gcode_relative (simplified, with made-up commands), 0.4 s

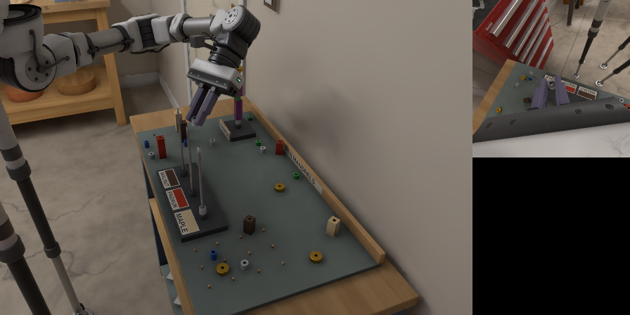R 564 -197 253, -61 -40 -69, -55 84 0, 15. Base. Camera 390 -927 685, 28 76 -58, 94 -34 0

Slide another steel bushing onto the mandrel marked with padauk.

G91 G1 X-9.7 Y16.0 Z0.7 A-0.3 B0.3 C-1.0 S0.2
